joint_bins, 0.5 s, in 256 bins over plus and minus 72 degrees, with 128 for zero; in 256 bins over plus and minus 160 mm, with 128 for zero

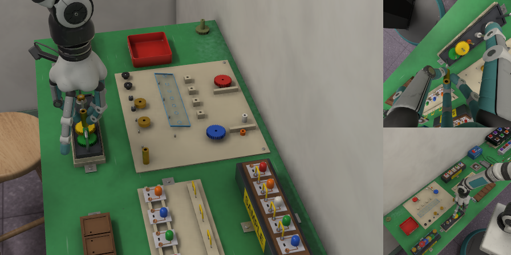R joints 6 4 141 0 35 20, 384 -32 118, 0 0 -100, 90 -43 0, 10, tips 0 -13 147, 102 -33 138, 8 10 147, -8 11 147, -101 -33 138. Torso joints 668. Base. Camera 64 -922 904, 41 63 -66, 85 -53 1

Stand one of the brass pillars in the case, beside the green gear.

128 133 128 128 122 128 0 128 128 128 128 128 128 128 128 128 128 128 128 128 128 128 128 128 128 128
